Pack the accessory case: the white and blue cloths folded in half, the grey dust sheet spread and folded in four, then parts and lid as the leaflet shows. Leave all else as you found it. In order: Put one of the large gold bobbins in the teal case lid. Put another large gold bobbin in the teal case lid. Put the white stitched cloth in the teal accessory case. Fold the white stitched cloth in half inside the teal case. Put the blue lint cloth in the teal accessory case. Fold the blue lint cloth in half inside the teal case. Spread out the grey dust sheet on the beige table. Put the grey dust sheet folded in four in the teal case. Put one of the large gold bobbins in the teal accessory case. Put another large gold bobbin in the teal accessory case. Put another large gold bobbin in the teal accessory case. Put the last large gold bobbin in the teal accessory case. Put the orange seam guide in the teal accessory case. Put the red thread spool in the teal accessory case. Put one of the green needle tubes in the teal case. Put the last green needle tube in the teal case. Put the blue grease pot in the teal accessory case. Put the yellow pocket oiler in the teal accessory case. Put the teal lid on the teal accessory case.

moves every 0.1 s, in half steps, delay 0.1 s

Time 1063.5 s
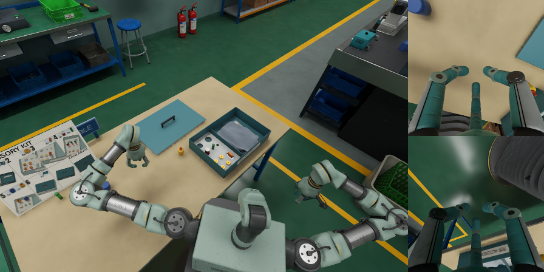C550 R627729352500600501403500523027t500479646i519511647m481511647e682687312 L428733392497600503481497598032t500524647i521488647m479488647e400695330

L376502439501468502500e489506417
L376502439501468502500e492490417
L376502439502468503500e495476422
L376500439502466503500
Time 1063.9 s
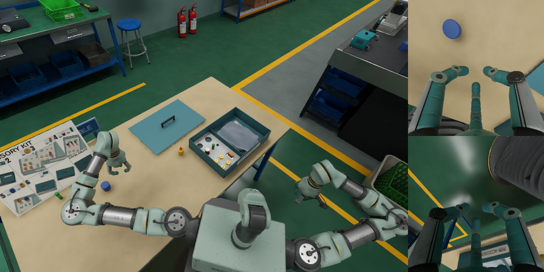C550 R627729352500600501403500523027t500479646i519511647m481511647e682687312 L407734383497600503463496593032t500524647i521488647m479488647e398698315

L378500438502466503500
Re500500500 L378500438502466503500e502482451
L376502439502468503500
L376502439502468503500
